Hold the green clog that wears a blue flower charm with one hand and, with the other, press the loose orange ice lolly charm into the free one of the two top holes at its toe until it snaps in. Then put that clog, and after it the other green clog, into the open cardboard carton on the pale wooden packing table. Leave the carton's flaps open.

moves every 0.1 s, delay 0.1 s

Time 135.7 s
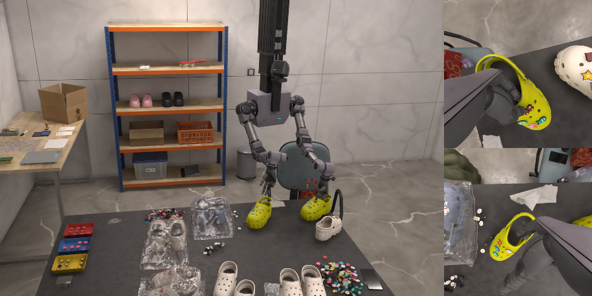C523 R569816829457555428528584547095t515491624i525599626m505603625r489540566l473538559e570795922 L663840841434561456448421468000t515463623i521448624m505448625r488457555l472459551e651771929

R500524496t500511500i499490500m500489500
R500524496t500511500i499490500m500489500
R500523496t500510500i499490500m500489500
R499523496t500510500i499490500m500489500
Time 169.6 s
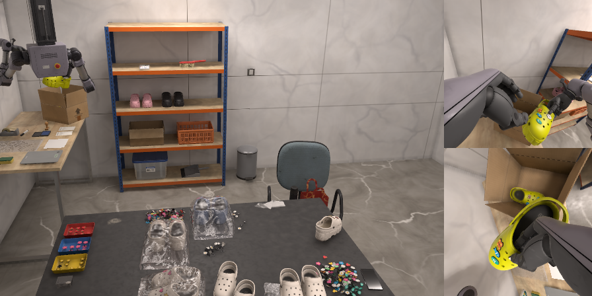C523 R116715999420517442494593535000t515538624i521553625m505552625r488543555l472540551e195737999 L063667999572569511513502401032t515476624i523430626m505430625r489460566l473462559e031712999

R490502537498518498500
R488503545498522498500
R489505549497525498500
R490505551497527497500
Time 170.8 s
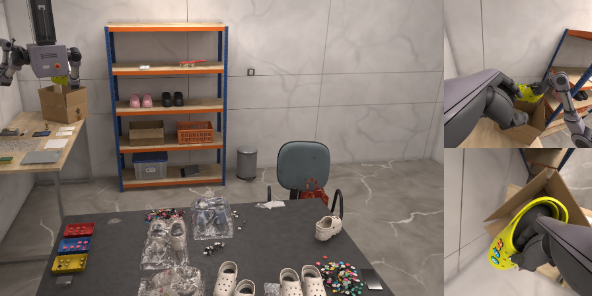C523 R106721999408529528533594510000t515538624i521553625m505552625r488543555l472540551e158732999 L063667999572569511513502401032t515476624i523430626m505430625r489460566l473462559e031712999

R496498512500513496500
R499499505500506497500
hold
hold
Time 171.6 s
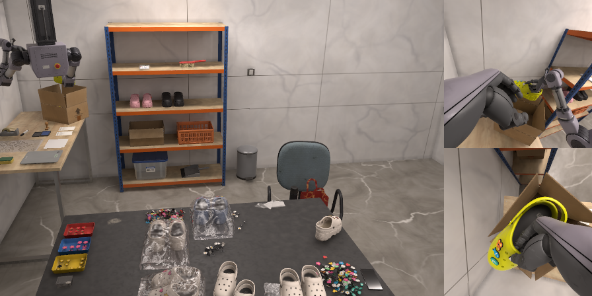C523 R105722999419538545542591499000t515538624i521553625m505552625r488543555l472540551e148727999 L063667999572569511513502401032t515476624i523430626m505430625r489460566l473462559e031712999

R500535503497500496500
R499542502497500496500
R498543502497500497500
R497544502497501497500
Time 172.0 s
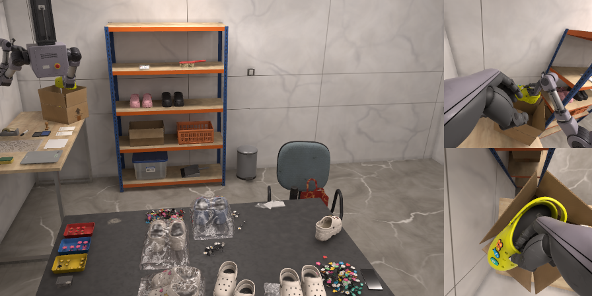C523 R105737999421544543546588495000t515538624i521553625m505553625r488543555l472540551e150730999 L063667999572569511513502401032t515476624i523430626m505430625r489460566l473462559e031712999

R498544502497501496500
R498544501497500496500
R498544501497500496500
R498541502498500497500
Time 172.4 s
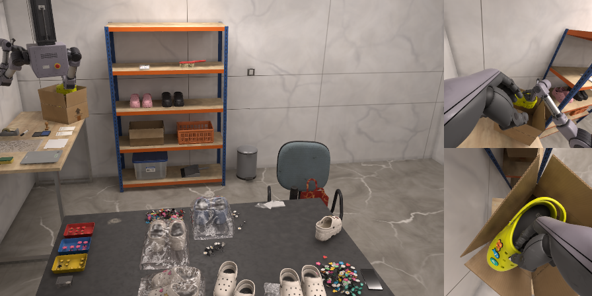C523 R104756999423549541551586491000t515538624i521553625m505553625r488543555l472540551e152731999 L063667999572569511513502401032t515476624i523430626m505430625r489460566l473462559e031712999

R497539502498500497500
R497539502498501497500t504524490i498481490
R496538502498501496500
R496539502498500496500
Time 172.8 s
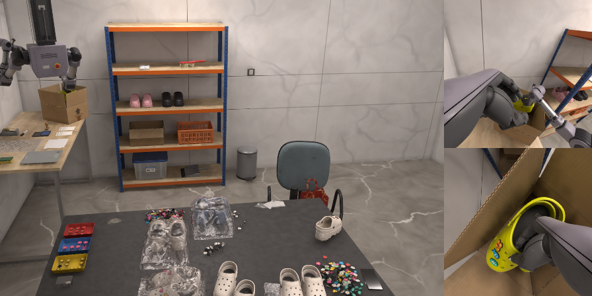C523 R103773999426554540554583488000t515538624i521553625m505553625r488543555l472540551e152731999 L063667999572569511513502401032t515476624i523430626m505430625r489460566l473462559e031712999

R495538502498500497500
R496538502498500497500
R497537502499500497500
R497533502499500497500
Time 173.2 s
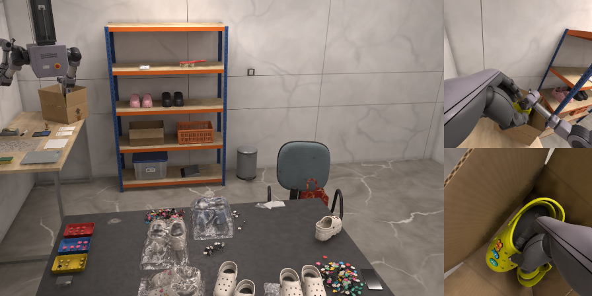C523 R101790999428558538558580486000t515538624i521553625m505553625r488543555l472540551e149727999 L063667999572569511513502401032t515476624i523430626m505430625r489460566l473462559e031712999

R498528501
R499522501
R500518500500501499500
R501515500
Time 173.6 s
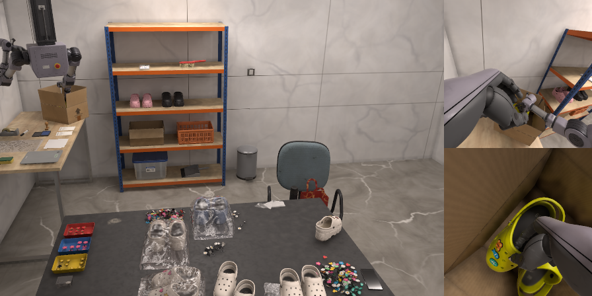C523 R100801999429560538559579485000t515538624i521553625m505553625r488543555l472540551e147724999 L063667999572569511513502401032t515476624i523430626m505430625r489460566l473462559e031712999

R502513499
R505510498
R506506497
R506504497
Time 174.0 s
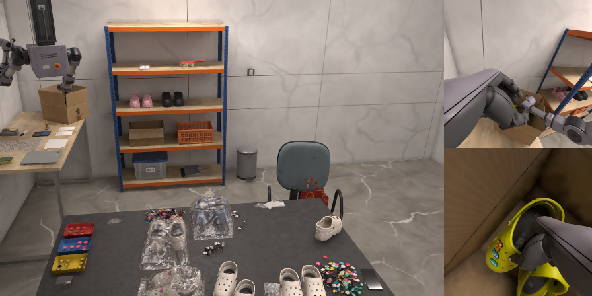C523 R102806999430560538560579485000t515538624i521553625m505553625r488543555l472540551e147723999 L063667999572569511513502401032t515476624i523430626m505430625r489460566l473462559e031712999

R505502498
hold
hold
hold
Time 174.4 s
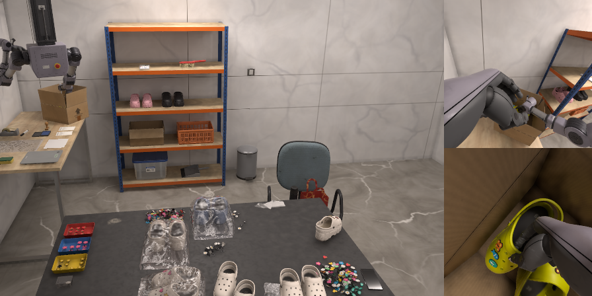C523 R103807999430560538560579485000t515538624i521553625m505553625r488543555l472540551e148724999 L063667999572569511513502401032t515476624i523430626m505430625r489460566l473462559e031712999

R502502500
R504503499499499499500
R505504497
R504504497500500500500t502518493i499485493m500493496
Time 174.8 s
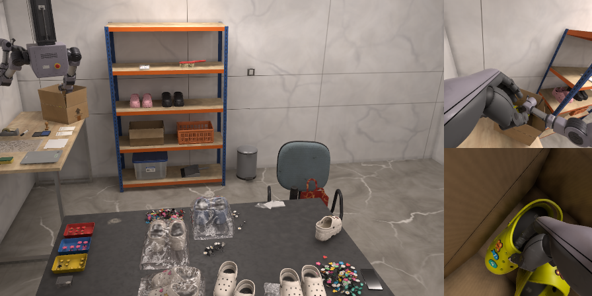C523 R104808999430561537560579485000t515538624i521554625m505553625r488543555l472540551e149724999 L063667999572569511513502401032t515476624i523430626m505430625r489460566l473462559e031712999

Rt501506498i500495498m500497499
Rt500499500i500500499m500501500
Ri500500499
Rt499499500i500500499
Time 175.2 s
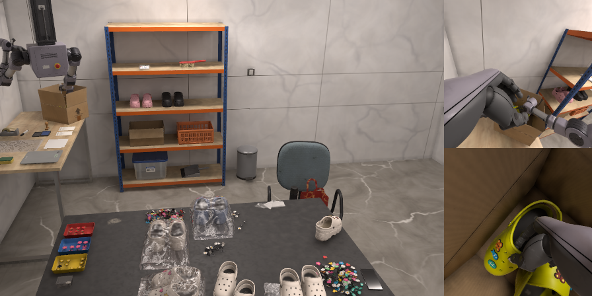C523 R105808999430560538560579485003t516537624i521555625m505554626r488543555l472540551e150725999 L063667999572569511513502401032t515476624i523430626m505430625r489460566l473462559e031712999

R499502498t499499500i500501500m500501500
Rt499497500i500503501m500503500
Rt499493500i501507501m500509500r500499503l500499502
Rt499489500i501510501m500512500r500499505l500499504
Rt499485500i501511500m500512500r500499506l500499504
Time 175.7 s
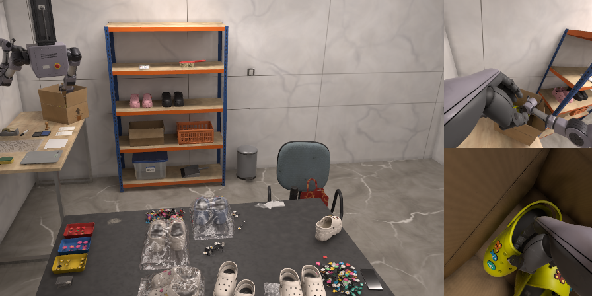C523 R105809999430560538560579485014t516532624i522560625m505560625r488542557l472540552e150725999 L063667999572569511513502401032t515476624i523430626m505430625r489460566l473462559e031712999

Rt499489500r500499506l500499504
Rt500498500r500499505l500499504
R501499500t500503500l500499503
R504497498499500499500r500499502l500499502
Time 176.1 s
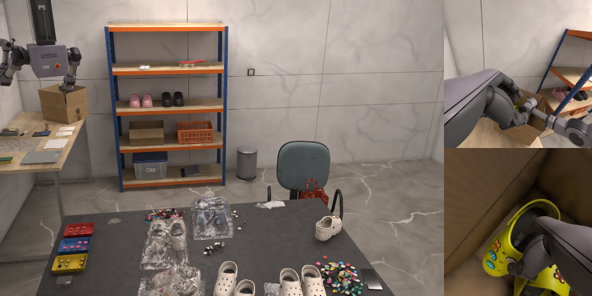C523 R105809999430560538560579485034t515521624i522569625m505570625r489541565l473538558e150725999 L063667999572569511513502401032t515476624i523430626m505430625r489460566l473462559e031712999

R508495496499500498500
R510493495499500497500
R510491495499500497500
R507484497499500498500
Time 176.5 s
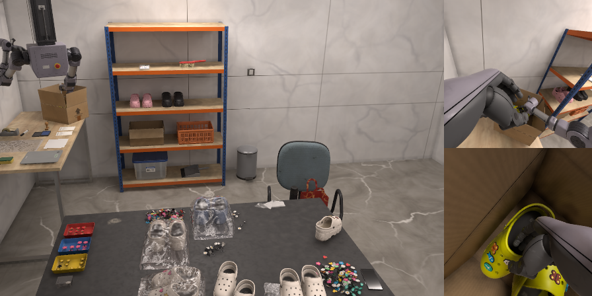C523 R108807999432563537562577484031t515523624i523570625m505570625r489540566l473538559e152729999 L063667999572569511513502401032t515476624i523430626m505430625r489460566l473462559e031712999

R504476498499500499500
R501470500
R499468500
R497463501501500502500
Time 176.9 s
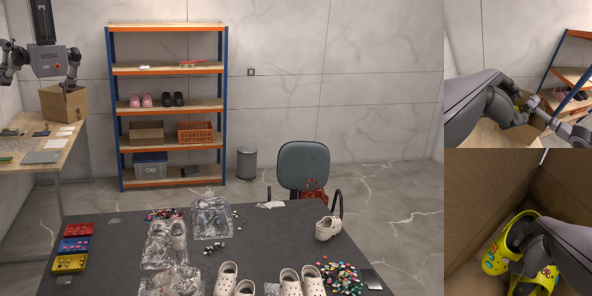C523 R110797999433565536563575483031t515523624i523570625m505570625r489540566l473538559e153731999 L063667999572569511513502401032t515476624i523430626m505430625r489460566l473462559e031712999

R496460502502500503500
R494457503503500505500
R492455504504499506500
R491452505504499507500
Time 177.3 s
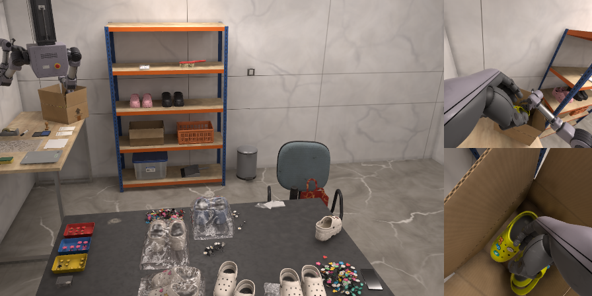C523 R108779999430560538559579485031t515523624i523570625m505570625r489540566l473538559e153732999 L063667999572569511513502401032t515476624i523430626m505430625r489460566l473462559e031712999

R491451504504500507500
R493451503504500507500
R496450501504500506500
R500451500504499505500
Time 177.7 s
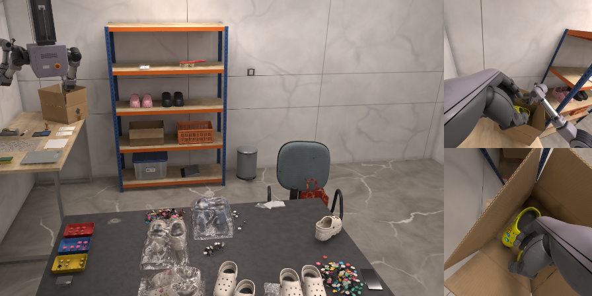C523 R104759999424551541552585491031t515523624i523570625m505570625r489540566l473538559e152731999 L063667999572569511513502401032t515476624i523430626m505430625r489460566l473462559e031712999

R502451499503499504500
R502451499503500504500
R502450498504499504500
R503451494504496506500
